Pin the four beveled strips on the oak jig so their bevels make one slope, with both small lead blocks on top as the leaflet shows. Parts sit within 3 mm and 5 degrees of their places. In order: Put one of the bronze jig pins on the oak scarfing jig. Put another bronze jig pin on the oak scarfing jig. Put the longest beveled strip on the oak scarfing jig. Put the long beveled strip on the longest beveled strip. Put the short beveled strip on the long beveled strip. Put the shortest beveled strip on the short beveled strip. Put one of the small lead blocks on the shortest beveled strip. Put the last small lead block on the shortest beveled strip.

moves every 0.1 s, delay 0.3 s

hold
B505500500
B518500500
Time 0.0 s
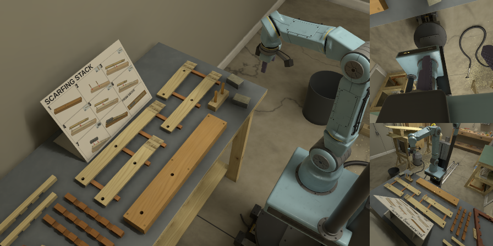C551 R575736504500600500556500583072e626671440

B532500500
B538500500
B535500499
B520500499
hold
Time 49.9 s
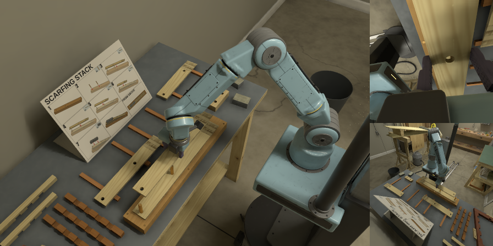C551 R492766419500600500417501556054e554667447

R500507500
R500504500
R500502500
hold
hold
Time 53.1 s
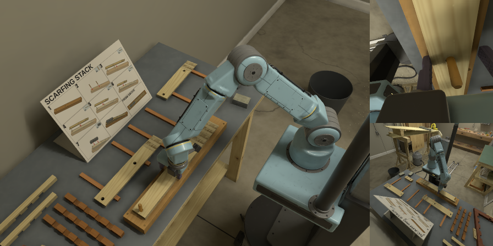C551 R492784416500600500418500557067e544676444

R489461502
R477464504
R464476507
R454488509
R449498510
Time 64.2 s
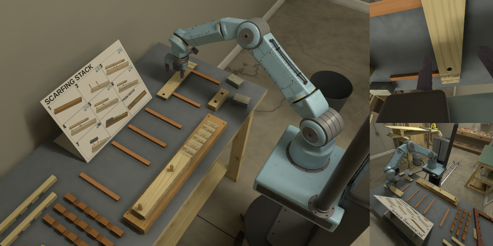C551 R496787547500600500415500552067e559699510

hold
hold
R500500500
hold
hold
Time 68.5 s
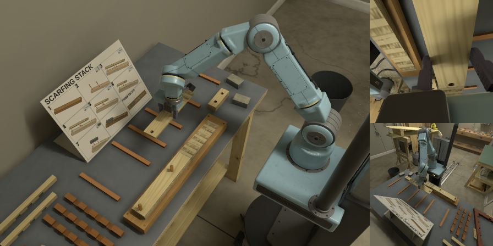C551 R488764464500600500416500554054e557669468

R496499445500501500500
R495500445
R495500445
R496500446
R495501446499501501500
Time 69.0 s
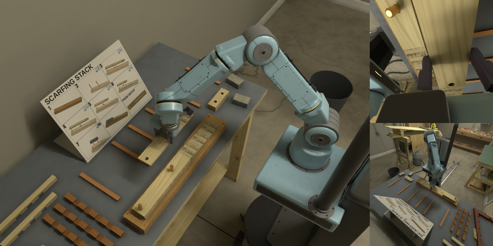C551 R484764431500600500417500555054e552670454

R495504447
R496507456500501500500
R497510467
R499511482
R500510494
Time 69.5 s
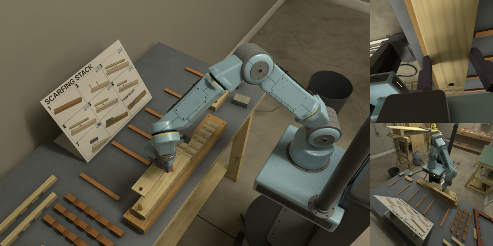C551 R482766406500600500417500556054e546675439

R500507500
R500504501
R500502500
hold
R500500500
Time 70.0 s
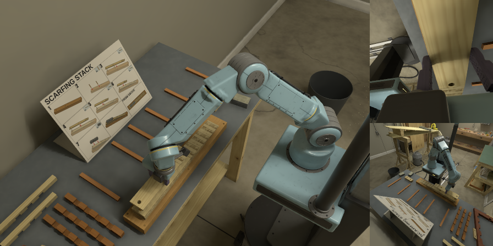C551 R481770401500600500417500556054e543678436

hold
hold
R500502500
R501504500
R501505500
R500506500
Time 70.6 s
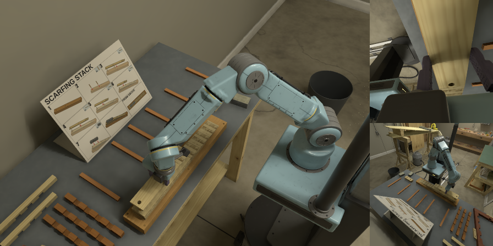C551 R481771401500600500417500556054e543678436

R500509500
R500512500
R500514500
R500515500
R500511500
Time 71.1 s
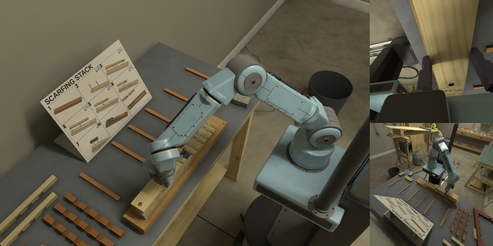C551 R482775401500600500417500556054e541679436

R500507500
hold
hold
hold
hold
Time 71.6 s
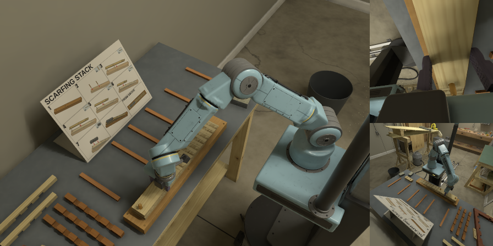C551 R482781401500600500418500557054e539682435

R500500500500500500513
hold
hold
hold
hold
hold
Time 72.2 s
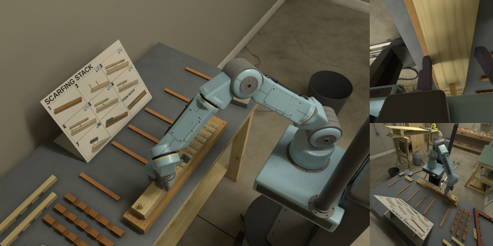C551 R482781401500600500418500557067e539682435

R501494499
R503487499
R505475504500501500500
R509468512500504500490
R518472526500510500500
R525484538500514500500
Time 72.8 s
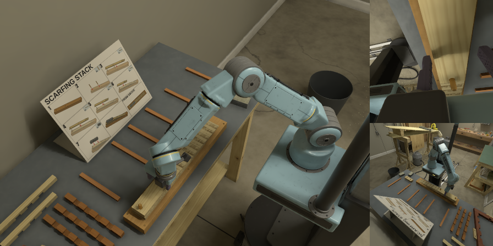C551 R483775401500600500418500557067e542678436

R529492545500516499500
R531497546500517499500
R531500545500517500500e526482521
R530500546500517500500
R530500546500517500500
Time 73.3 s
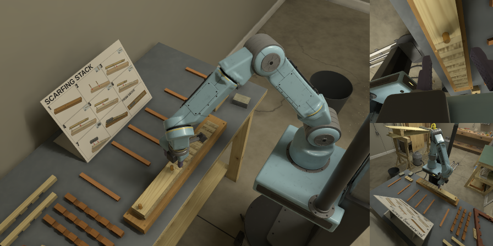C551 R496766421500600500435500576057e557665445

R531500545500517500500
R530500545500516499500
R530500546500516499500
R530500546500517500500
R531500546501517500500
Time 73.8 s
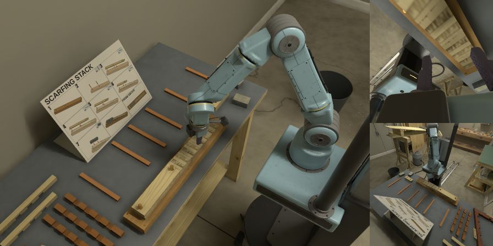C551 R514766446500600499462500593057e571657454

R531500546501517500500
R530500545500517500500
R531501546500517499500
R530502546500516499500
R530503545500516500500
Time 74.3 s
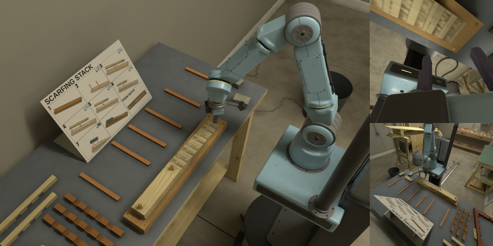C551 R531766471499600500494500600057e583652460

R531505546500517500500
R529508544500517500500
R529513544500516500500
R528520542501515500500
R524525537501514499500
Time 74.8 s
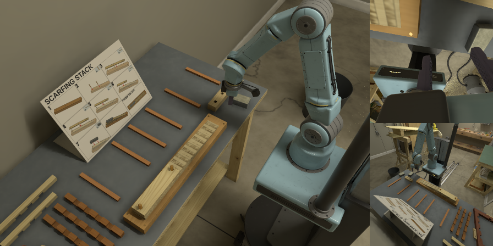C551 R548768495500600499525501597057e590652468

R517528526500510499500
R510528515500505500500
R504521506
R500514501501501500500
R500508500
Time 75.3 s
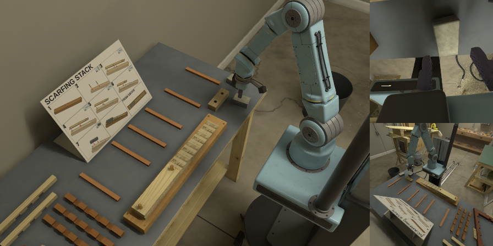C551 R559782512500600499545501589057e586658483

R500505500500500500500
R500502500
hold
hold
hold
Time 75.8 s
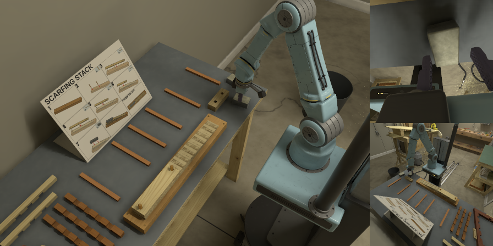C551 R560787512500600500546500589057e584661486

R500505500
R500510500
R500515500500501499500
R500518500
R499517500500500500500
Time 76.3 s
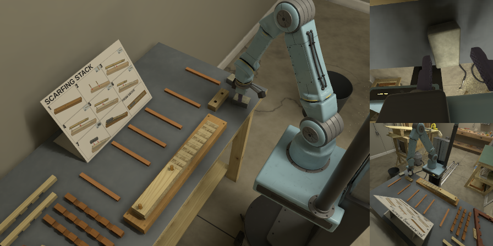C551 R560789512500600500546500589057e582662487

R500512500
R500505500
R500502500
hold
R500500500500500500474
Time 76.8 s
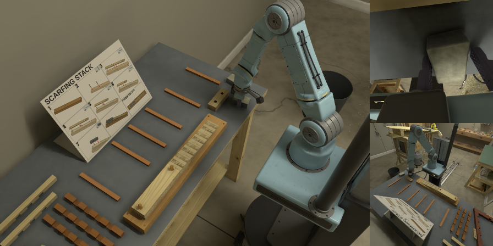C551 R560796512501600500546500589057e578667492

hold
hold
hold
R500500499
hold
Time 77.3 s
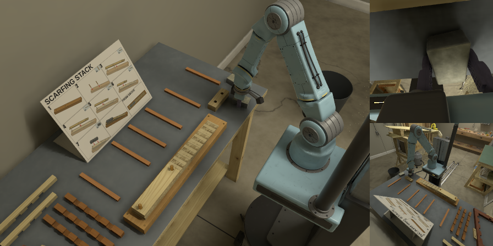C551 R560796512501600500546500589044e578667492

hold
hold
R500493499
R500486499
R500474500
R498461497501499500500
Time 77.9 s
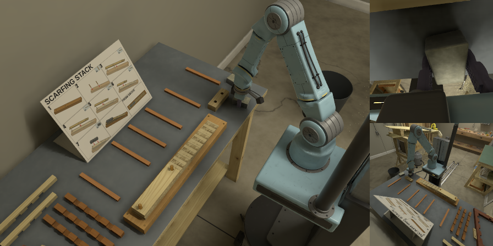C551 R560796512501600500546500589044e578667491

R493452490501496500500
R487451481501493500500
R480457472501490500500
R476465465501488500500
R472473460500487500500
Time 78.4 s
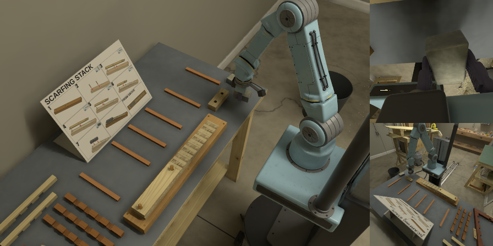C551 R558779509500600499543501590044e588655477

R470479457500486500500
R470486457501485500500
R469489456501484500500
R468492454501484500500
R469495455501485500500
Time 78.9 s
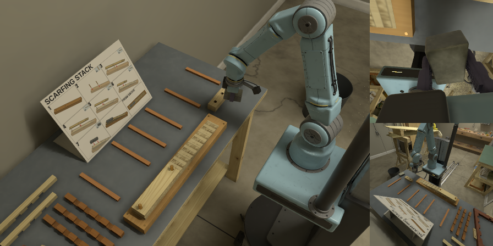C551 R543764489500600499521501598044e590651463

R469496454501484500500
R468496454500484500500
R469497455500485500500
R468497455501485501500
R469496454501485501500
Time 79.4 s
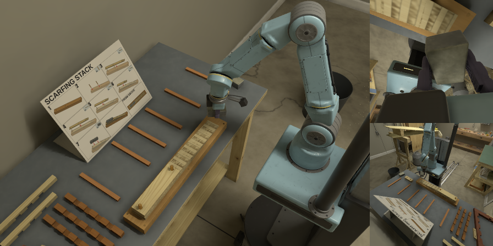C551 R525762464501600500491500600044e581653457

R469496454501485500500
R469497456500485500500
R468497455500485501500
R469496455501485501500
R470496455501485501500
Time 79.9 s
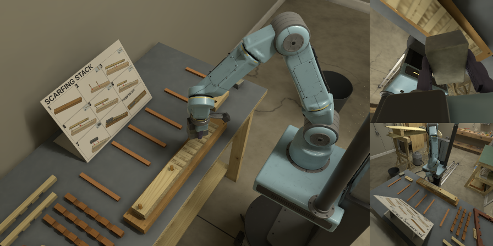C551 R508763439501600500463501593044e567659451

R469496455500484501500
R469496456500485501500
R468497454500485501500
R469499455501485501500
R470502456501485501500
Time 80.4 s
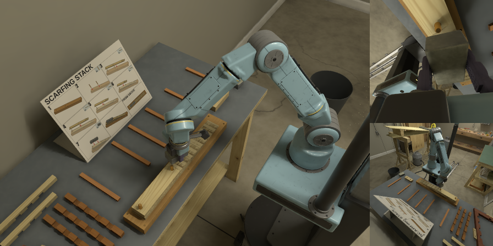C551 R488763413501600499435501576044e552669442

R473507460500486501500
R481513472500491501500
R490517485500495501500
R496515495
R498511500
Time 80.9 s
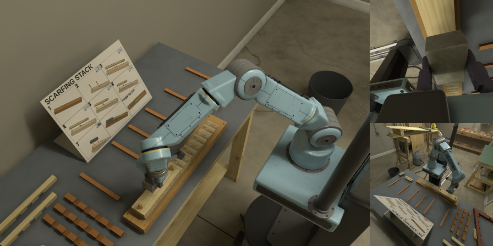C551 R474766392501600500419501558044e538685430

R500506502
R501501501
hold
hold
hold
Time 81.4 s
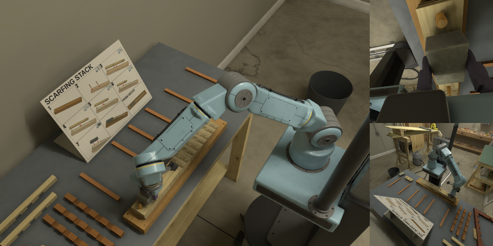C551 R472775390501600499417501556044e535689428

R500496500501500501500
R500497500
R500499500501501502500
R500501500
R500501500
R501501500501501501500
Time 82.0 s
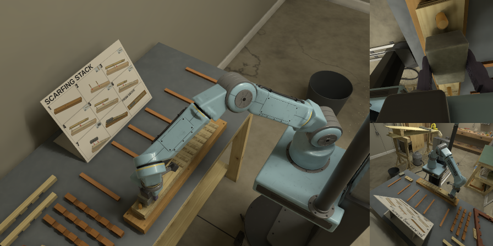C551 R472775390500600500418500557044e535689428

R501500500
R501499500
R500498500
hold
hold
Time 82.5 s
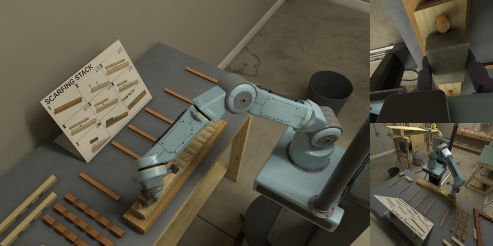C551 R472778389500600501418499558044e535689427

R500501500500500501513
hold
hold
R500501501500500500500
hold
hold
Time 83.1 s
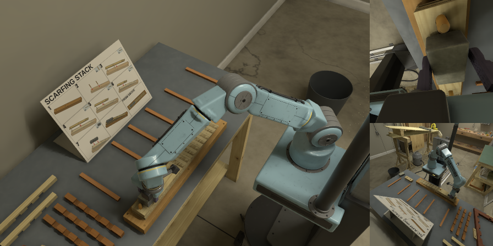C551 R472778389499600500418499558057e535689427

hold
R501495500
R503487500
R504476502500501500500
R506469509500503500500
R513474525500508500500
R520485540500513500500
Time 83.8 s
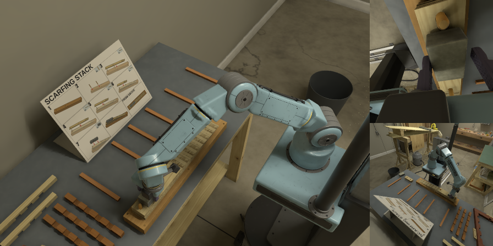C551 R473772390499600500419499558057e537686428

R523494548500515500500
R524498549500515499500
R524499547500515499500
R524500547500515500500
R524500547500515500500
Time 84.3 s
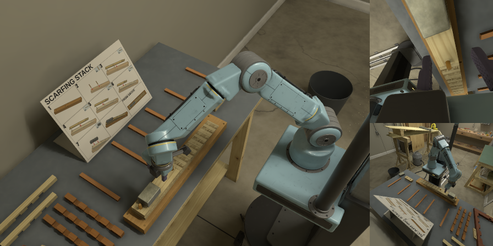C551 R482765407499600501432499573057e548672440

R525500549500515500500
R524500548500515500500
R524500548500515499500e520488521
R523500547500515499500
R524500548500516500500
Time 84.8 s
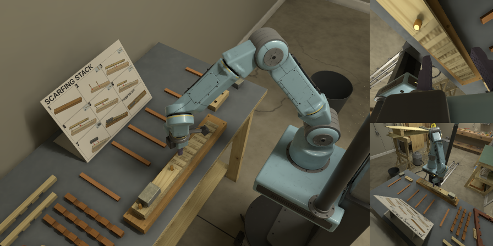C551 R496764433499600501455499589057e561662450

R524500547500515500500
R524500547500515500500
R524500548500515500500
R524499548500515500500
R524499548500515499500
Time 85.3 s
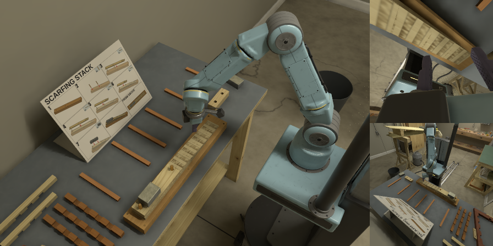C551 R511765462499600500486500599057e572657460

R524500547500515499500
R523501547500515500500
R523500548500515500500
R524500547500515500500
R524500547500515500500
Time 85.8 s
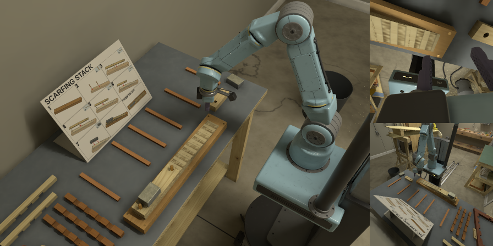C551 R524764488500600500514500599057e580655467

R524501548500515500500
R523502548500515500500
R523505547500515499500
R523507546500515500500
R523511546500514500500
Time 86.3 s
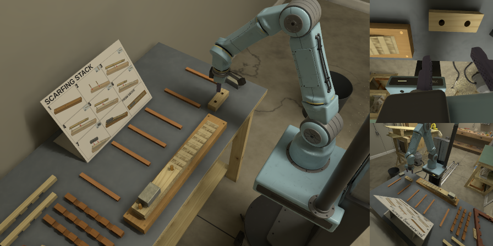C551 R538765514500600500542500591057e585656477

R522515545501514500500
R520523541501513500500
R517529535500511500500
R511530523500508500500
R506528512
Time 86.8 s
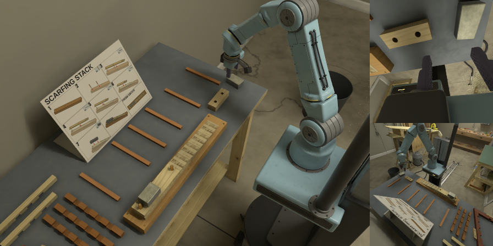C551 R551772538500600500564500576057e585663490

R502520504501501500500
R501513501
R500507500
R499504499
R499502500
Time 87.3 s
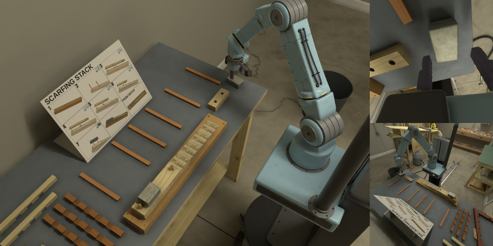C551 R554785545500600500570500571057e582670500

hold
hold
R501504500
R501509500500499499500
R500516500
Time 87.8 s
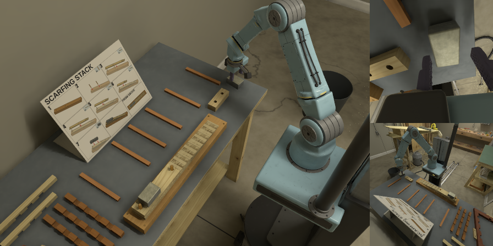C551 R554787545500600500570500571057e582671500

R499519500
R500517500
R500512500
R500506500
hold
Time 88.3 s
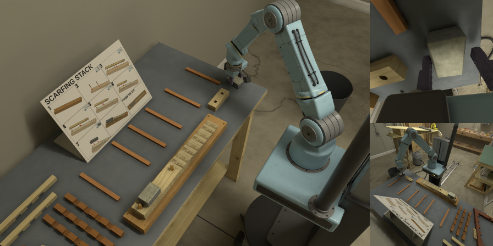C551 R554794545501600500569499572057e579676504

hold
R500500500500500500474
hold
hold
hold
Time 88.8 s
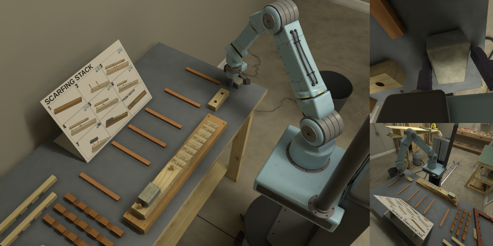C551 R554796545501600500569499572054e578676505

hold
hold
hold
hold
R500494500
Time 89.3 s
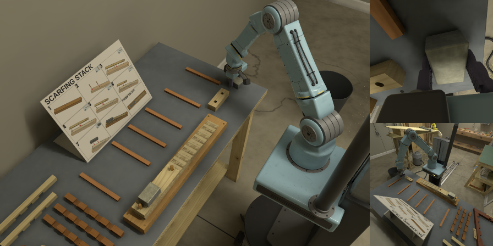C551 R555796545501600500569499572044e578676505

R500487499
R500475499
R499465498501499500500
R495453491501496500500
R492450482501493500500
R487456472501490500500
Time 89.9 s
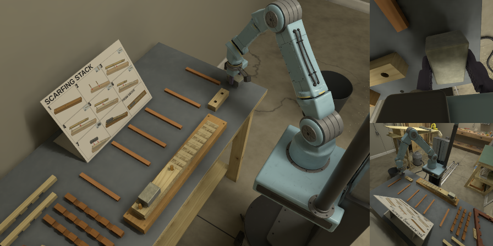C551 R554788544500600500569500572044e581672501

R483465464500488499500
R479472458500485499500
R478477454500483499500
R478484454500483500500
R478488453501483500500
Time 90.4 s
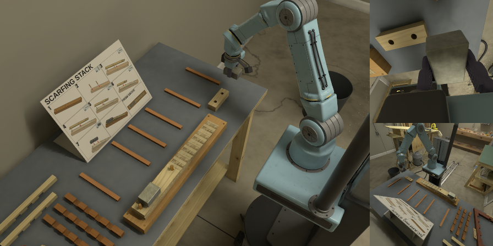C551 R546767528500600500553500584044e586659484

R477492452501483500500
R477494453501483500500
R476496452500483500500
R477496452500483500500
R477497453501483500500
